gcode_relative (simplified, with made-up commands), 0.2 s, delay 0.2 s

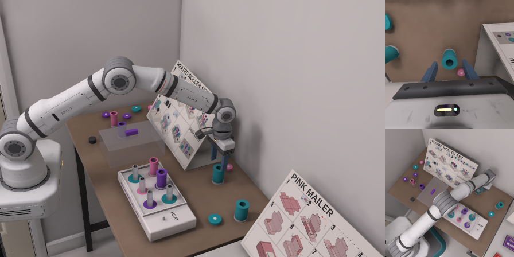R 740 -34 91, 0 0 -100, -30 95 0, 61. Base. Camera 349 -1252 1085, 19 81 -56, 98 -19 5

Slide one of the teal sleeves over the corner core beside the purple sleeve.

G91 G1 X0.0 Y-0.2 Z-0.5 A0.0 B0.2 C-0.1 S60.8
